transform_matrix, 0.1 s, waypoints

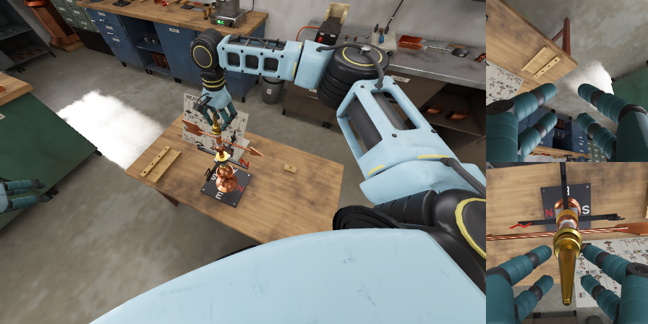R 541 -90 456, 0 0 -100, 76 65 0, 31, tips 19 -23 131, 19 24 131, -19 23 131, -19 -23 131. L 434 422 469, 50 0 -87, -1 100 0, 21, tips 19 19 131, 19 -19 131, -19 -19 131, -19 19 131. Base. Camera 119 -22 853, 51 -18 -84, -34 -94 0
right matrix: -0.655 0.756 -0.004 0.541 0.756 0.655 0.000 -0.090 0.002 -0.003 -1.000 0.456; gripper: 0.031; thumb: 0.019 -0.023 0.131; index: 0.019 0.024 0.131; middle: -0.019 0.023 0.131; ring: -0.019 -0.023 0.131
left matrix: -0.868 -0.007 0.496 0.434 -0.008 1.000 0.000 0.422 -0.496 -0.004 -0.868 0.469; gripper: 0.021; thumb: 0.019 0.019 0.131; index: 0.019 -0.019 0.131; middle: -0.019 -0.019 0.131; ring: -0.019 0.019 0.131
base: 0.000 0.000 0.000

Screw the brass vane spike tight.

right matrix: -0.998 0.062 0.003 0.550 0.062 0.998 -0.005 -0.075 -0.004 -0.004 -1.000 0.455; ring: -0.019 -0.022 0.130
left matrix: -0.868 -0.007 0.496 0.434 -0.008 1.000 0.000 0.423 -0.496 -0.004 -0.868 0.469; middle: -0.019 -0.020 0.131
base: 0.001 0.000 0.000
